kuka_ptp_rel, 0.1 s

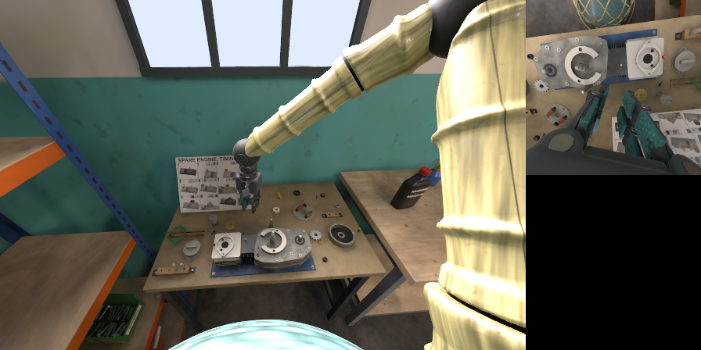R joints 136 14 41 117 -53 -47 92, 606 7 1069, 0 0 -100, 40 92 0, 26. Torso joints 713. Camera 136 -7 1575, 79 -6 -61, -7 -100 0

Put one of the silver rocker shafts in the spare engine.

PTP_REL {A1 -0.48, A2 -2.78, A3 0.25, A4 -0.19, A5 0.41, A6 1.75, A7 3.65}
